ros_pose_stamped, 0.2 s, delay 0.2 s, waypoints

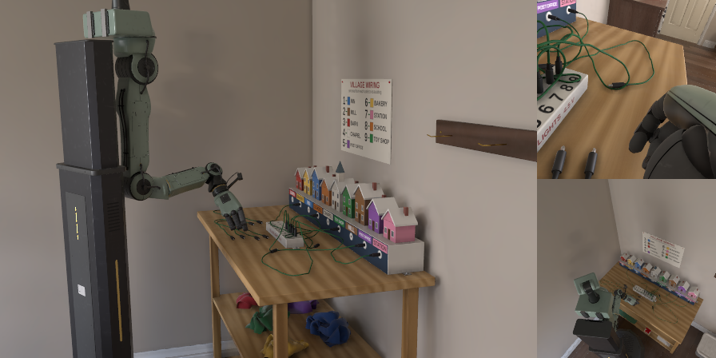R 415 -168 39, 33 -22 -92, -56 -83 0, 23, tips 22 27 129, 22 86 130, 8 52 90, -13 48 80. Base. Camera -1096 -1793 613, 70 69 -17, 70 -71 -2
pose: {position: {x: 0.4151, y: -0.1678, z: 0.0388}, orientation: {x: 0.938, y: -0.284, z: 0.191, w: 0.058}}
gripper: {position: 0.0233}
thumb: {thumb_x: 0.0224, thumb_y: 0.0265, thumb_z: 0.1290}
index: {index_x: 0.0223, index_y: 0.0858, index_z: 0.1300}
middle: {middle_x: 0.0083, middle_y: 0.0520, middle_z: 0.0898}
ring: {ring_x: -0.0135, ring_y: 0.0484, ring_z: 0.0798}
base: {forward: 0.0000, left: 0.0000, turn_left: 0.000}

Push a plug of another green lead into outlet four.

pose: {position: {x: 0.4326, y: -0.1856, z: 0.0288}, orientation: {x: 0.897, y: -0.396, z: 0.182, w: 0.079}}
thumb: {thumb_x: 0.0226, thumb_y: 0.0259, thumb_z: 0.1291}
index: {index_x: 0.0226, index_y: 0.0851, index_z: 0.1307}
middle: {middle_x: 0.0083, middle_y: 0.0521, middle_z: 0.0890}
ring: {ring_x: -0.0135, ring_y: 0.0483, ring_z: 0.0792}
base: {forward: 0.0003, left: 0.0000, turn_left: 0.001}
